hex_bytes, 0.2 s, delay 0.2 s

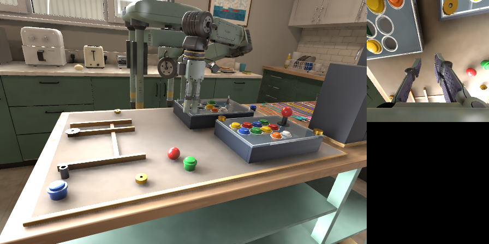R 34 196 639, -1 100 2, 21 2 -98, 31. Base. Camera 305, 3 38 93, 100 -8 0

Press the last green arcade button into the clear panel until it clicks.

785A6685F800800800BD3800800800
